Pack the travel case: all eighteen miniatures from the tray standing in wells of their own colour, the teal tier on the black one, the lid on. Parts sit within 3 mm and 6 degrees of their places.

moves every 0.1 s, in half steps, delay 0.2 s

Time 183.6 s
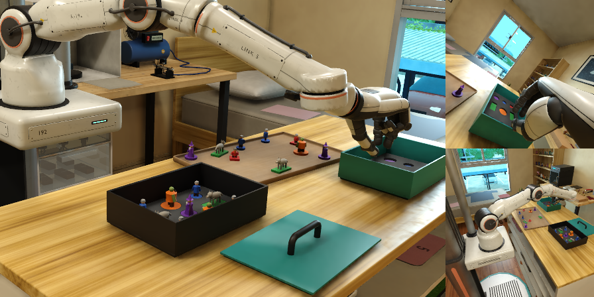C519 R592589543539586533565449556013t521549676i534583678m509584677r486557594l470555584e461522547

hold
hold
hold
R498496498
hold
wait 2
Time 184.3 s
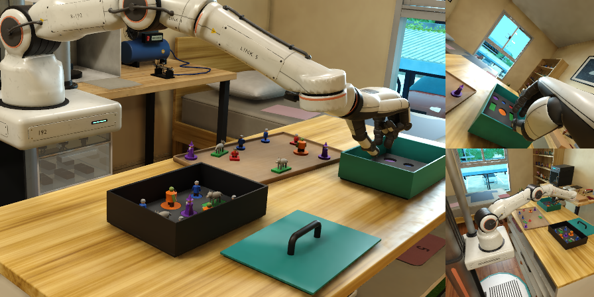C519 R592589543540586533565448556013t521549676i534583678m509584677r486557594l470555584e461521547

R495516497t500493500i500507500m500507500
R497536494i500508500
R497556494
R498562498
R496554499
R498536500
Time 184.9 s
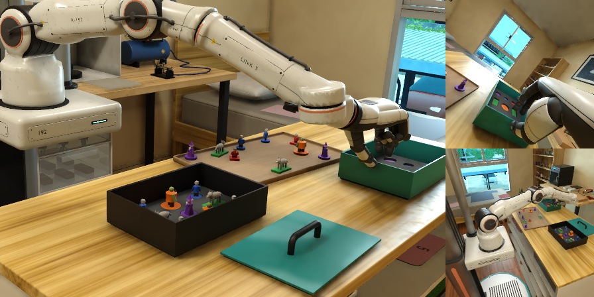C519 R592596542539586533565448556027t521543676i534591678m509590677r486557594l470555584e462527546

R498512500
R496504501
R498496498500500500500
hold
hold
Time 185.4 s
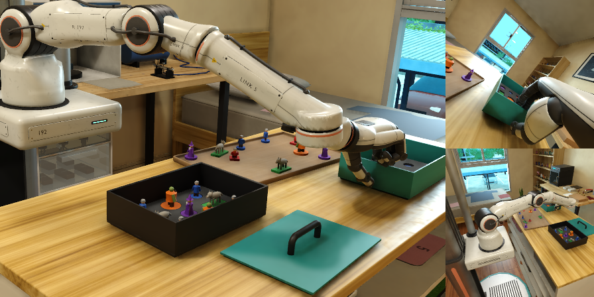C519 R592605542540586533565448556028t521542676i534591678m509591677r486557594l470555584e463533545

Rt500502500i500498500m500498500
Rt500504500i500496500m500496500
Ri500496500
Rt500503500i500495500m500496500
Rt500503500i500495500m500496500
Ri500495500m500496500
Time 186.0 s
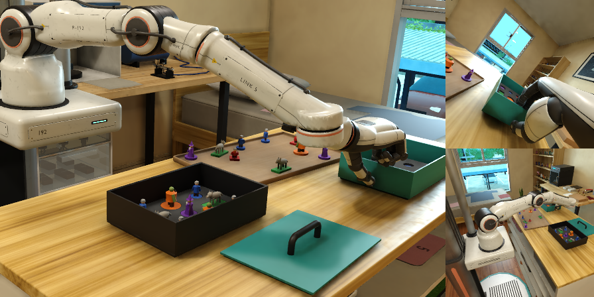C519 R592605542539586533565448556021t521545676i534588678m509587677r486557594l470555584e463534545

Rt500503500i500495500m500496500
Rt500503500i500495500m500496500
Rt500503500i500495500m500496500
Rt500503500i500495500m500496500
Rt500503500i500495500m500496500
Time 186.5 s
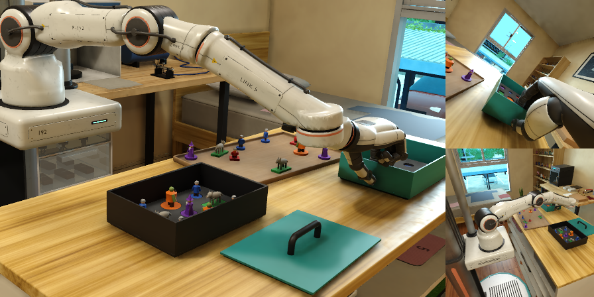C519 R592605542539586533565448556010t521550676i534580678m509581678r486557594l470555584e463534545

R496498501t500503499i499498499m500498499r500500499
R496498501t501514496i498494497m500495497r500500496l500500497
Rt503524491i497490495m499491494l501500496
R498494500t503525490i497489495m499489494r500500496l501501496
R498478500t503525490i498489496m499488494r500500496l501501496
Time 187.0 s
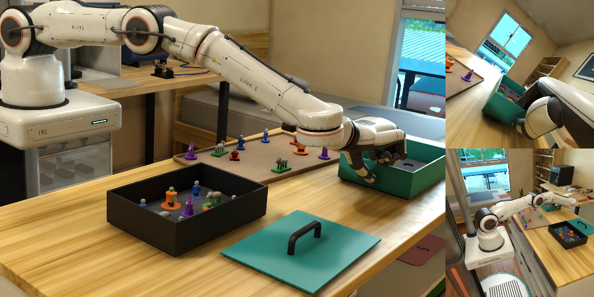C519 R592605542539586533565449556004t521552676i533576678m509579678r486557593l470556584e463533545

R496458499t503524491r500500496
R489444496r500500496l501501497
R478440489i497489496r500501496l500501497
R456448475
R433460462r499501496l500501497
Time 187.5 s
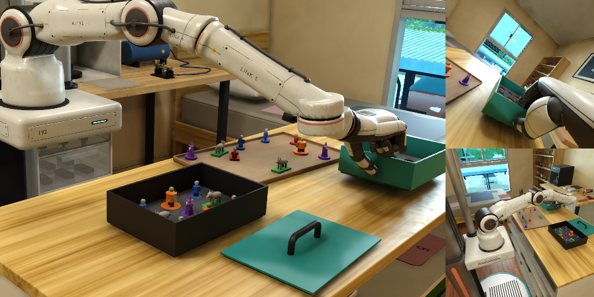C519 R591599542539586533565449556002t521554676i534575677m509578677r486557586l470557578e462528546

R418470452
R409476447r499501497l500501497
R407480448
R407484446t504525491r500502498l500501499
R404484444
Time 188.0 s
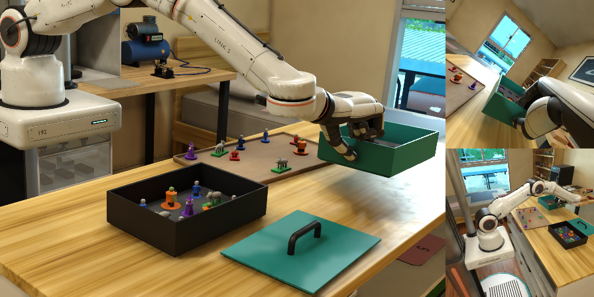C519 R574590531540586532565449556002t521553676i533575677m509578677r486558581l469558574e453508542

R407486446
R407486446r499502499
R407488446
R407488446
R407488446
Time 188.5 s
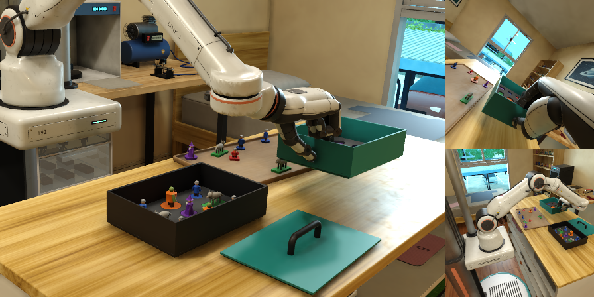C519 R549586517540586532565449556002t521553676i533575677m509578677r486560580l469559572e440496536

R407486446
R407488446
R406486444
R407488446
R406488444
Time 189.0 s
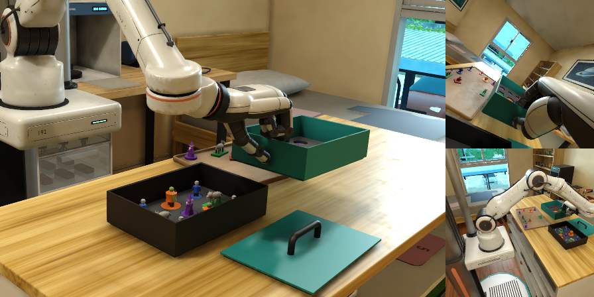C519 R523583502540586532565449556002t521553676i533575677m509578677r485561579l469559572e428490530

R407488446
R407490446
R409490447502498500500
R418494452
R429498458
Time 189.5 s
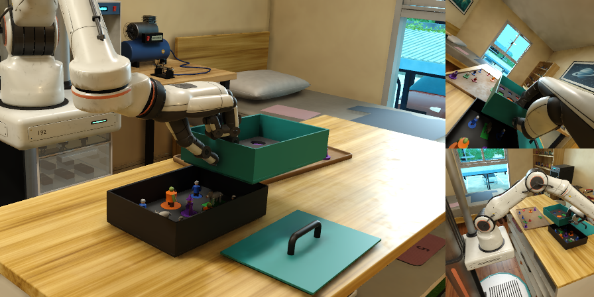C519 R498581487539586532565449556002t521554676i533575677m509578677r485561579l469559572e416489524

R447502470
R465506481
R483504493
hold
hold
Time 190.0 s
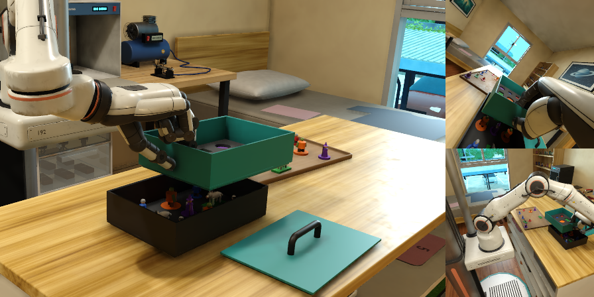C519 R481581477539586532565449556002t521554676i533575677m509578677r485561579l469559572e409492519

hold
R500498502504500497500t505525490m499488494
hold
R493496495504500497500
R483496484503500495500
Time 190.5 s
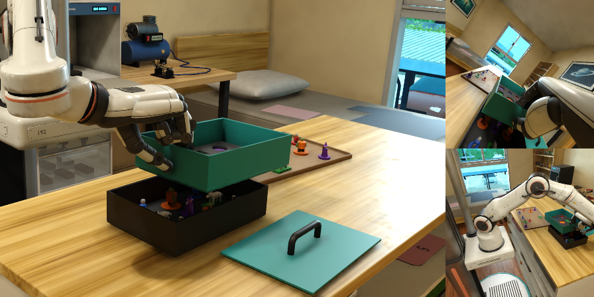C519 R481581477539586533565449556002t521553676i533575677m508578677r485561579l469559572e409492519

R471500470505500495500
R461504459505500495500
R459508456505502495500
R459516458
R471520470504500497500
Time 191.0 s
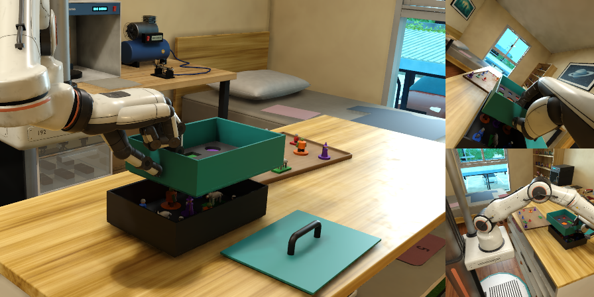C519 R475582471540585534564447555002t521554676i533575677m508578677r485561579l469559572e406497514

R486524488504500497500
R496520499
R500512502
R500504502
R498500502
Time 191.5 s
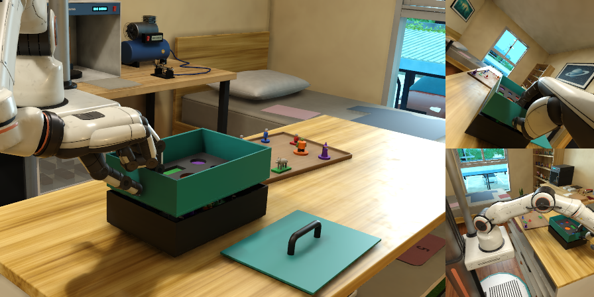C519 R469588464542584536564445554002t521554676i533575677m508578677r485561579l469559572e404506509

R496498503
R494498503
R494498503502500500500
R494500503
R498500502502500502500
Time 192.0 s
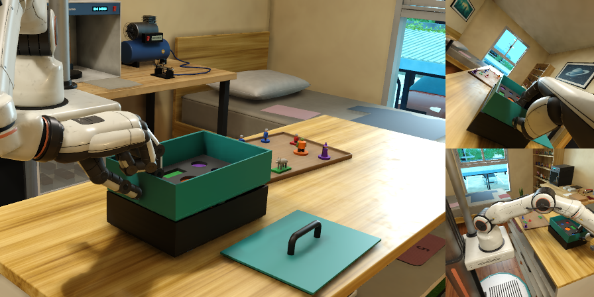C519 R469589464542584536564445554001t521554675i533575677m508578677r485561579l469559572e404507509

R502502502501500504500
R502502502499500504500
R500500502
hold
hold
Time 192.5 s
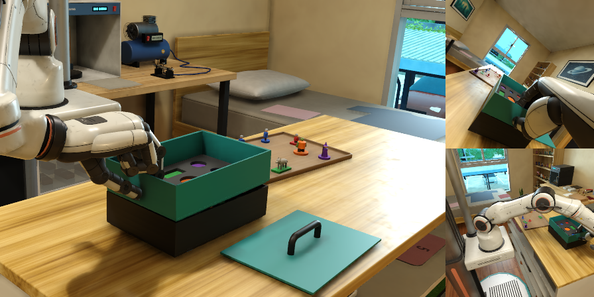C519 R469590464539585535566448554001t521555675i533575677m508578677r485561579l469559572e404506509

R505500503
R507500507
R507500507
hold
R505500503
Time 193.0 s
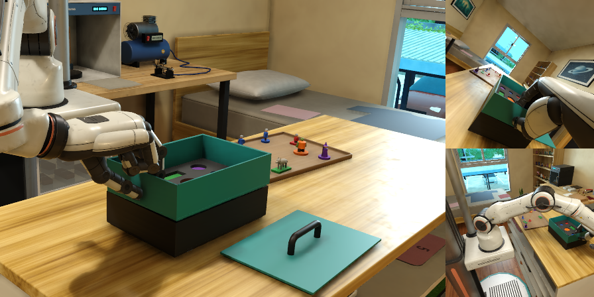C519 R469590464539586535566448555001t521554675i533575677m508578677r485561579l469559572e404505509

hold
hold
R509500507
R514500510
hold
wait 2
